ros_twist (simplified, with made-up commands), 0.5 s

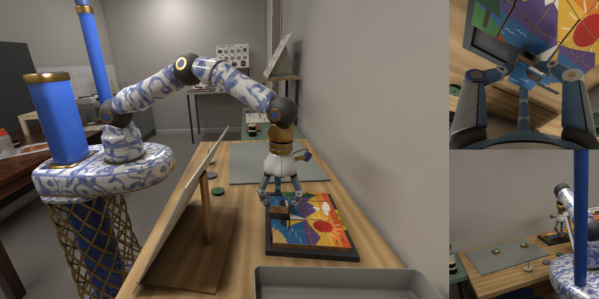R 615 -230 69, -1 2 -100, -6 -100 -2, 49, tips 0 -29 146, 30 16 147, -30 16 146. Base. Camera 531 -817 448, -10 93 -35, 99 8 -6

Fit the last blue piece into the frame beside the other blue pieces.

twist: {linear: {x: 0.002, y: -0.008, z: -0.008}, angular: {x: 0.00, y: 0.00, z: -0.07}}
gripper: {position: 0.034}
thumb: {thumb_x: 0.000, thumb_y: 0.000, thumb_z: 0.000}
index: {index_x: 0.000, index_y: 0.000, index_z: 0.000}
middle: {middle_x: 0.000, middle_y: 0.000, middle_z: 0.000}
cmd_vel: {linear: {x: 0.000, y: 0.000}, angular: {z: 0.000}}
